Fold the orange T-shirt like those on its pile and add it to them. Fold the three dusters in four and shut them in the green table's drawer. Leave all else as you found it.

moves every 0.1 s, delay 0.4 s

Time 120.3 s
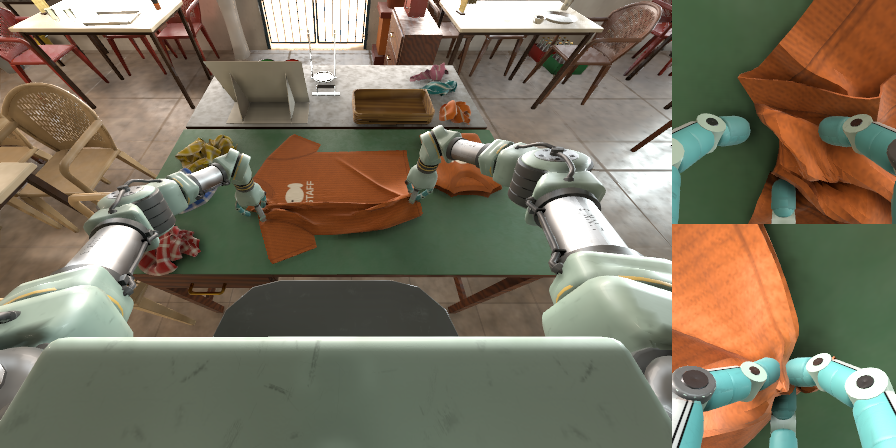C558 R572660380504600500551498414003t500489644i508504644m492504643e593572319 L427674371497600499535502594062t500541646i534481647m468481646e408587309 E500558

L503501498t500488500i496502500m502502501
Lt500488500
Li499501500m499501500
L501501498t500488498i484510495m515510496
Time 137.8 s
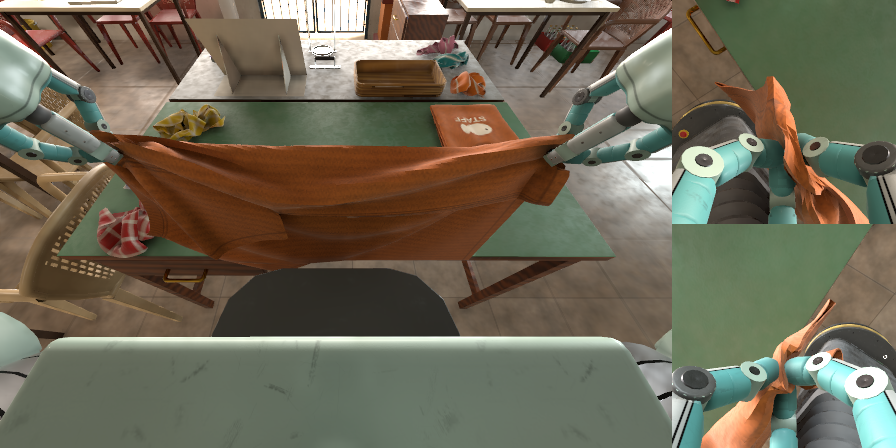C558 R574549311500595531501531405003t500489644i509504643m493504643e636518271 L427549310500595530500470595001t500512644i505496641m494495641e368525275 E500558

R501519538499500500500 L500519539499500500500
R500520539 L500520539
R500520539 L499520539
R500521539 L500521538
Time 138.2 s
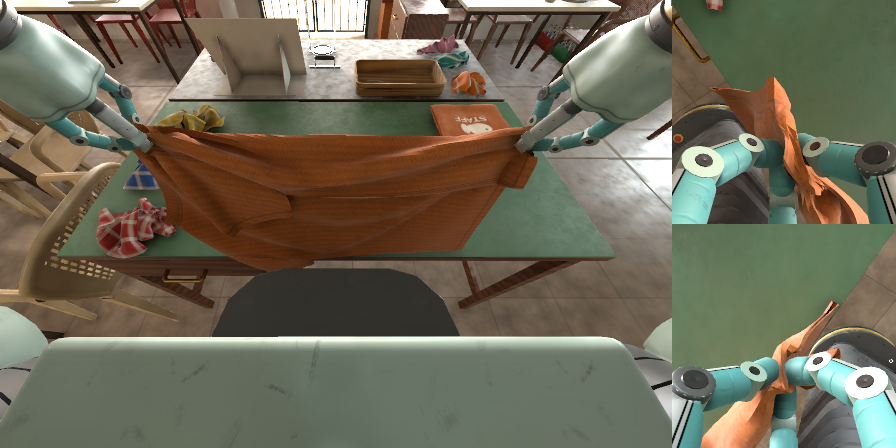C558 R575555324500596528501528404003t500489644i509504643m493504643e635520277 L427555323500596528500472596001t500512644i505496641m494495641e369528279 E500558

R500521538 L499521538
R501521537502501500500 L500522537502500500500
R501522537503501500500 L500522537503500500500
R501522537504500500500 L500522536503500500500
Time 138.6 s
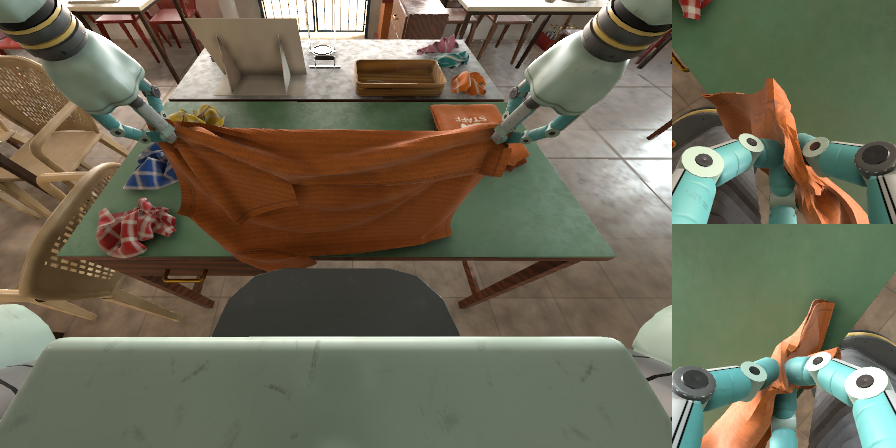C558 R574562337500596527501527404003t500489644i509504643m493504643e632523283 L427562336500596527500473596001t500512644i505496641m494495641e372531285 E500558

R500523536 L500523537503500500500
R500523536503500500500 L500523536503499500500
R500524536503500500500 L500524536504500500500
R500525536503500500500 L500524536
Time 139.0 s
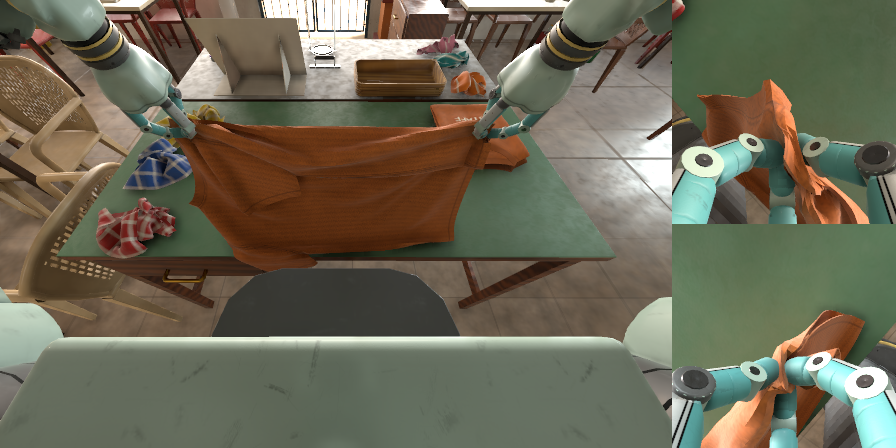C558 R574569350500596528500528404003t500489644i509504643m493504643e629526289 L426569348500596528500472596001t500512644i505496641m494495641e374536290 E500558

R500525536503500500500 L500525536503500500500
R500525534503500500500e487512518 L500525535503500500500
R501521529503500500500 L500522529503500500500
R501517522503500500500 L500517522
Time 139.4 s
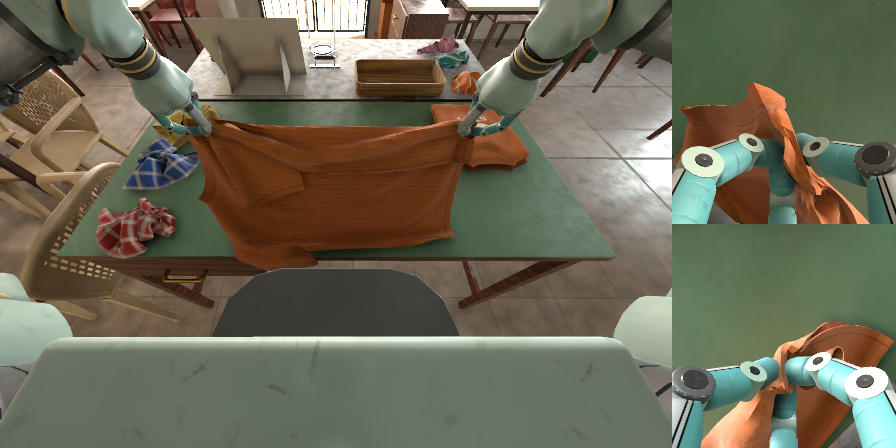C558 R574577362500595531501531405003t500489644i509504643m493504643e626530295 L426577361500595531499469595001t500512644i505496641m494495641e377540295 E500558

R501509513 L500509513
R500504506
hold
hold
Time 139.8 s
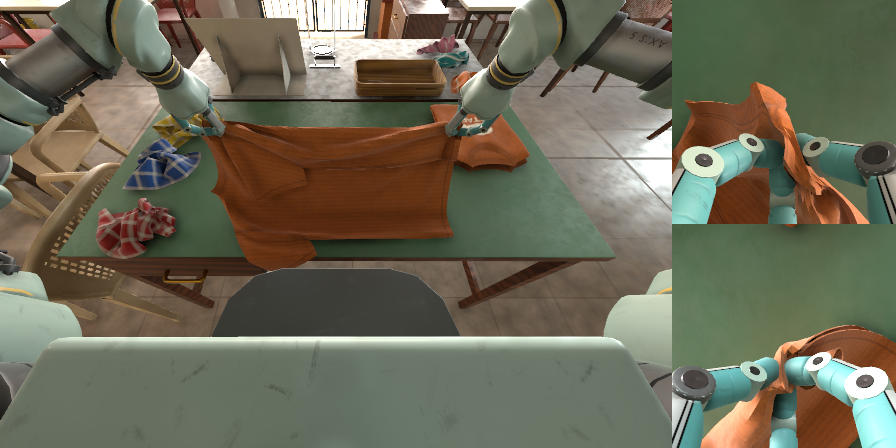C558 R574586373500594533501533406003t500489644i509504643m493504643e622534300 L426586372500594533500467594001t500512644i505496641m494495641e381545299 E500558

hold
L500499499
hold
hold
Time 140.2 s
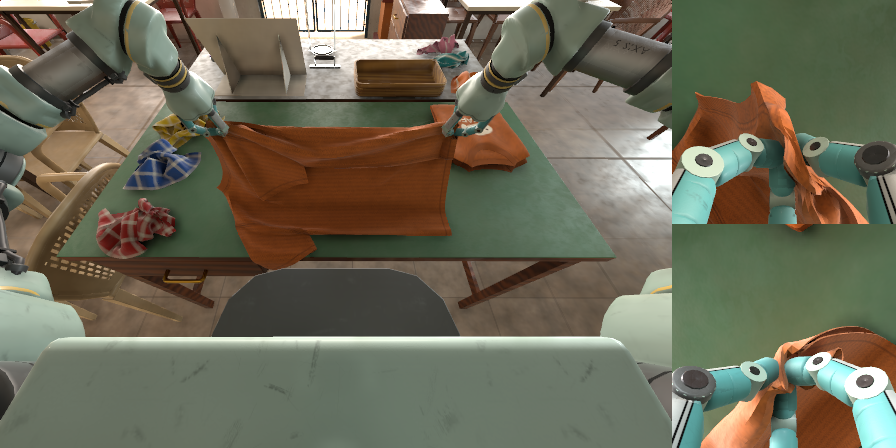C558 R574588376500594535501535406003t500489644i509504643m493504643e621536302 L426588375500594534500466594001t500512644i505496641m494495641e383547301 E500558

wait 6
R500502503501500500500 L500502503501500500500
R500507507502500500500 L500507507502500500500
R500513514503500500500 L500513514504500500500
R500518520504501500500 L500518520505500500500
R501521524505501500500 L499521523505500500500
R500523524506500500500 L499522525506500500500
